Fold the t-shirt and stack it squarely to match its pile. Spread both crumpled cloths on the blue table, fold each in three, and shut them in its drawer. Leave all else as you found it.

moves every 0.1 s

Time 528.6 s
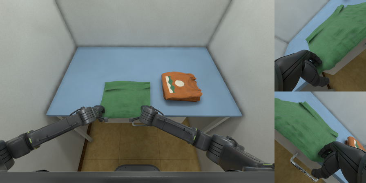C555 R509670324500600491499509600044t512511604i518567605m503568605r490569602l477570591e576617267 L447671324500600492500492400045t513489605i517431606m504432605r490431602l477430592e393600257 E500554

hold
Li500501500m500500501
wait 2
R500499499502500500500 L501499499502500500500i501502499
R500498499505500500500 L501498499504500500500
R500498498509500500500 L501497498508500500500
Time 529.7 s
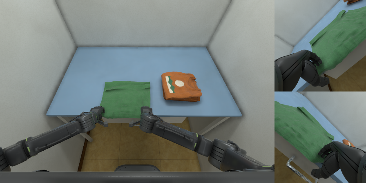C555 R509670324500600508500492600044t512511604i518567605m503568605r490569602l477570591e577618263 L447670324500600508500508400045t513489605i518432605m504432605r490431602l477430592e393601252 E500554

R498500498521500501500 L502500496521500500500
R498502497521500500500e500505487 L502501496521500500500
R498503497521500500500 L502502496521499500500
R498503498521500500500 L501503497521500500500e510512480
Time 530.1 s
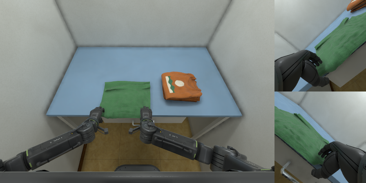C555 R509670324500596528500472596045t512511604i518567605m503568605r490569602l477570591e577620258 L447670324500596528500528404045t513489605i518432605m504432605r490431602l477430592e394605244 E500554

R498504498521500501500 L501504497521500500500
R498506497521500501500 L501505498521500500500
R498507498520500500500 L502506498520500500500
R498507497519499500500 L502507498519500501500
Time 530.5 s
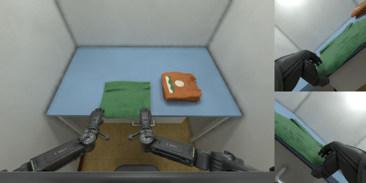C555 R508672325500586552500448586045t512511604i518567605m503568605r490569602l477570591e575622255 L448672324500586551501551414045t513489605i518432605m504432605r490431602l477430592e398609238 E500554

R498506498517499500500 L502506498517500501500
R499505499514499500500 L502505498514500501500
R499504499510500500500 L502504499510500500500
R499503499 L501503499506500500500
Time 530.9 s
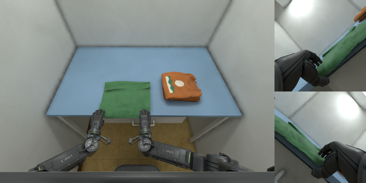C555 R507673325500576565499435576045t512511604i518567605m503568605r490569602l477570591e572623254 L448673324499576565501565424045t513489605i518432605m504432605r490431602l477430592e403613236 E500554

hold
R501500499501500500500
hold
hold
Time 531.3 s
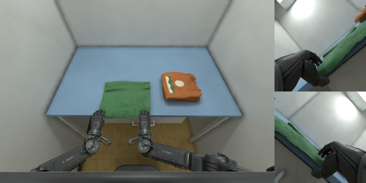C555 R507674325500574567499433574045t512511604i518567605m503568605r490569602l477570591e571623253 L448674325499575566501566425045t513489605i518432605m504432605r490431602l477430592e403613236 E500554

hold
R501500500 L501499500
R501500501 L501499501
R501500503 L502500503
R501499504 L503500504
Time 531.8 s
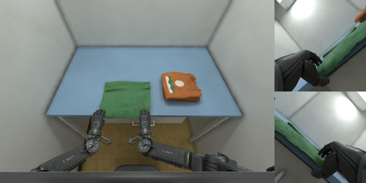C555 R507674326500574567499433574045t512511604i518567605m503568605r490569602l477570591e571623254 L448674325499575566501566425045t513489605i518432605m504432605r490431602l477430592e404613236 E500554

R502499505 L503501505
R502499506 L503500506
R502499507 L503500507
R502498508 L502499507
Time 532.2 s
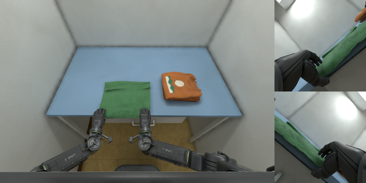C555 R508674328500574567499433574045t512511604i518567605m503568605r490569602l477570591e571623255 L449674327499575566501566425045t513489605i518432605m504432605r490431602l477430592e405614238 E500554

R501498508 L502499507
R501498508 L501499507
R501497506 L501498506
R501497504 L501497505
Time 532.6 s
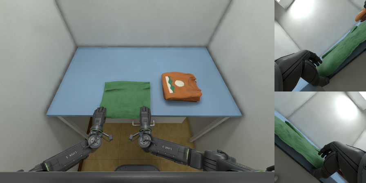C555 R508673330500574567499433574045t512511604i518567605m503568605r490569602l477570591e570623256 L449674330499575566501566425045t513489605i518432605m504432605r490431602l477430592e406615239 E500554

R501496502 L501496503
R501495501 L501494501
R501494500 L500493500
R500493499 L499491499
